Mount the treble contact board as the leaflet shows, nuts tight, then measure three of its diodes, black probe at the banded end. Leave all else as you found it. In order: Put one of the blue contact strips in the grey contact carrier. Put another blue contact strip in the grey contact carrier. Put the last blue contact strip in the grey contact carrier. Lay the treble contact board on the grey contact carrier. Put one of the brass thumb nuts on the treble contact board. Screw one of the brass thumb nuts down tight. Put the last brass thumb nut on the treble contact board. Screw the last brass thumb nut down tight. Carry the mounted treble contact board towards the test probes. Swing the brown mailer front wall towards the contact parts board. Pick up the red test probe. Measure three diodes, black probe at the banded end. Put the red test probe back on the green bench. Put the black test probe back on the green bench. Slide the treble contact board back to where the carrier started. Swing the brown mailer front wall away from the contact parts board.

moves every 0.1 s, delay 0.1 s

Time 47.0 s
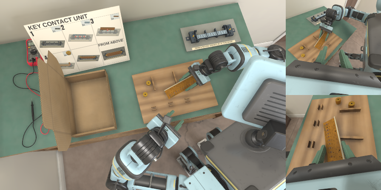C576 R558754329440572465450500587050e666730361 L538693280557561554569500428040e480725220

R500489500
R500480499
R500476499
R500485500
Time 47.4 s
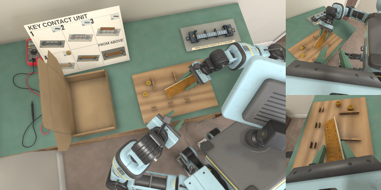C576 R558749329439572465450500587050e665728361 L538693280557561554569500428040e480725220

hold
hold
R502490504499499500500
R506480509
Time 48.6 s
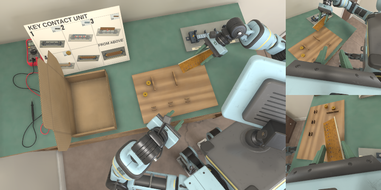C576 R578735363440570461456512589050e681721361 L538693280557561554569500428040e480725219

R531502553491510500500
R530504554493510498500
R528506552495509497500
R527508549497507496500
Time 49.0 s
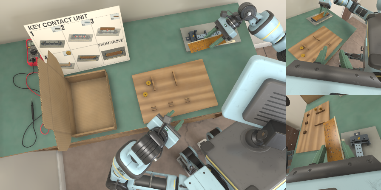C576 R589736384435566461468522592050e684721361 L538693280557561554569500428040e480725219

R523513543498506496500
R517518534498504496500
R510521521499503497500
R505520511
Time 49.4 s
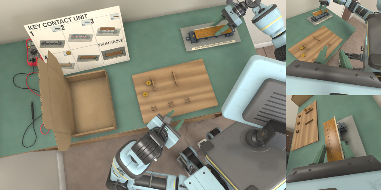C576 R599741403435567464477528593050e679719362 L538693280557561554569500428040e480725219

R502512505
hold
R499500500
hold
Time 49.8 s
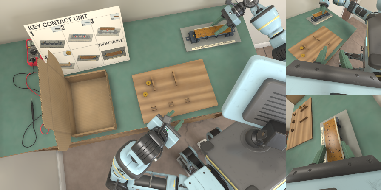C576 R601747407435568465479528594050e678721362 L538693280557561554569500428040e480725219

R500501499
R500505499501500499500
R501509499501501499500
R501509499501501499500
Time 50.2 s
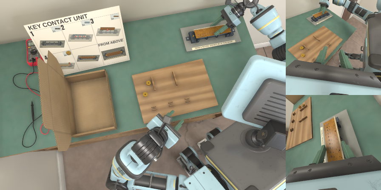C576 R601747406436568466479528594050e678721362 L538693280557561554569500428040e480725220

R500508500
R500507500
R500505500
R499505497500499499460
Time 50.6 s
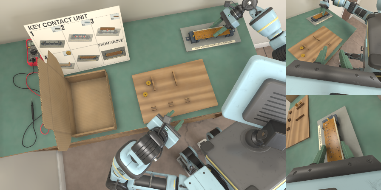C576 R601751407435569467480527594042e679722361 L538693280557561554569500428040e480725219

R499503497500500499460
hold
R500501499500499500500
hold
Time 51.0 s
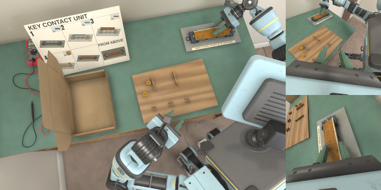C576 R601750407435569468481527595036e679722361 L538693280557561554569500428040e480725220

hold
hold
hold
R501513496500499498509
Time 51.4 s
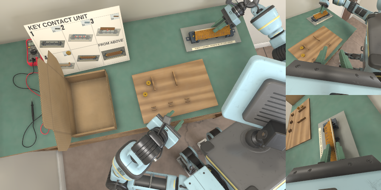C576 R601747408434568468481526595017e678721362 L538693280557561555569500428040e480725219

R500512497500499498518
R499508498
R499497500501500500508
R500494500
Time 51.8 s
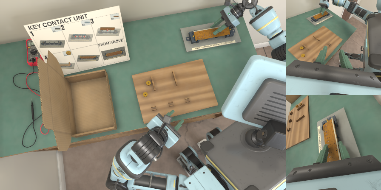C576 R601749407435569467480527594041e678722362 L538693280557561554569500428040e480725220

R500493501500500500508
R500491500
R500490499
R500490499
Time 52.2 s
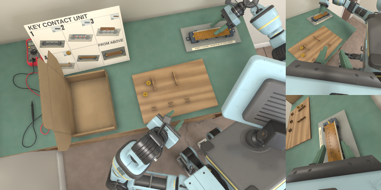C576 R601746407435569467480527594050e678720362 L538693280557561554569500428040e480725220

R500491498
R500495499
R501498500
hold
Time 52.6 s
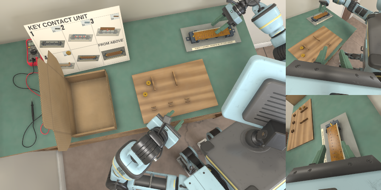C576 R601743407435569467480527594050e678719362 L538693280557561554569500428040e480725220

R500500500
R499499499
R494494495
R487488489501501501490
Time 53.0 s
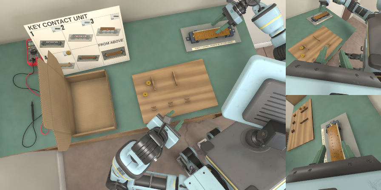C576 R600742406435569467480527594050e678719362 L538693280557561554569500428040e480725220

R479487481502501502500
R472490473502501503500
R464492467502502503500
R459494463503502503500
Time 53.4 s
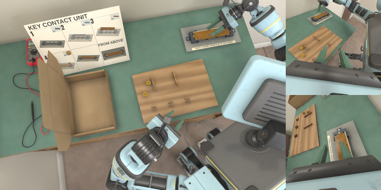C576 R590738397433568470481524595040e680720362 L538693280557561554569500428040e480725219

R457496460503501503500
R456498458502501504500
R456499459502501503500
R457500460502501502500e481501502
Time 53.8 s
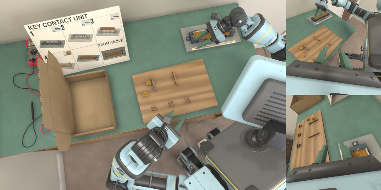C576 R571736379429566474483519597040e678723361 L538693280557561554569500428040e480725220

R456502459501501502500e478500502
R457503459501501502500
R457504459502500501500
R457503459503499500500
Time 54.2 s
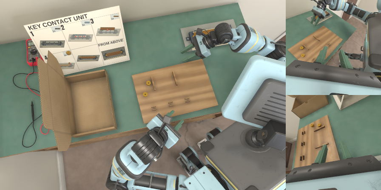C576 R550737358427565477483516597040e664723362 L538693280557561554569500428040e480725219

R457503460504499499500
R457503460504499499500
R456502459504499499500
R456502460505499499500
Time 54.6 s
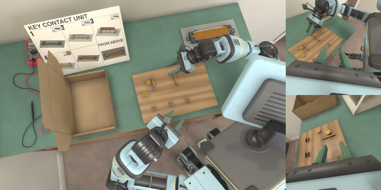C576 R533738342428567479482511598040e650722361 L538693280557561554569500428040e480725219

R458501462506499499500
R461502463505498499500e457489484
R465502467504498499500
R470503473504499499500
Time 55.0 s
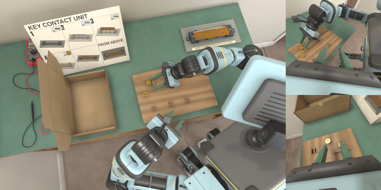C576 R514739323430570483479503598040e625717352 L538693280557561554569500428040e480725220

R478505480503499500500
R485506486502499500500
R493504494
R498501498501500500500
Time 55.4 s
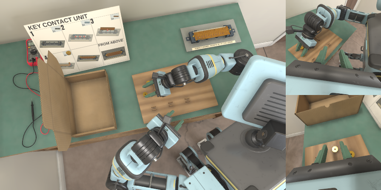C576 R507741316431571484478500598040e617717347 L538693280557561554569500428040e480725220

hold
hold
R500513500500498500497
R500525500499497500500
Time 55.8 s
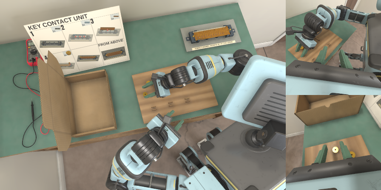C576 R507742316431571484478500597040e617717347 L538693280557561554569500428040e480725220

R500527500499497500500
R499520500
R500511500
R500504500
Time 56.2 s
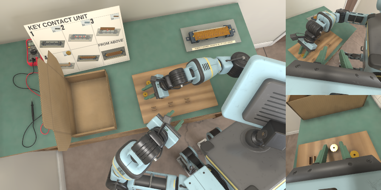C576 R507752316432571481474500597037e618723347 L538693280557561554569500428040e480725220

hold
R500500500500500500481
hold
hold
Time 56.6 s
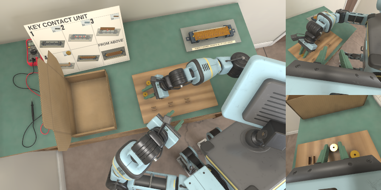C576 R507753316432571481474500597024e618723346 L538693280557561554569500428040e480725220

hold
R500499500
R500493500500500500495
R500485500
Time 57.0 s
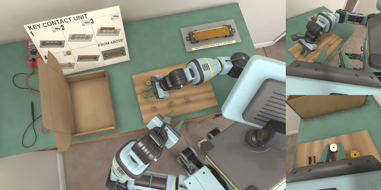C576 R507751316432571481474500597022e618723347 L538693280557561554569500428040e480725220

R500482500
R500485500
R500491500
hold
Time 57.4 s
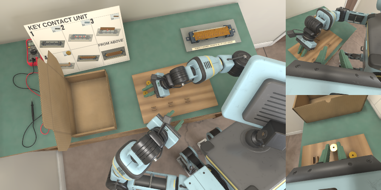C576 R507745316432571482474500597022e618720347 L538693280557561554569500428040e480725220

hold
R503490504499502499500
R507480509498505497500
R515477519497511495500
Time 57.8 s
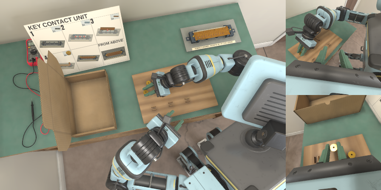C576 R508742317432571482476502597022e618719347 L538693280557561554569500428040e480725220

R523481528495517493500
R530485538494522491500
R536489545495526490500
R539493548497528492500
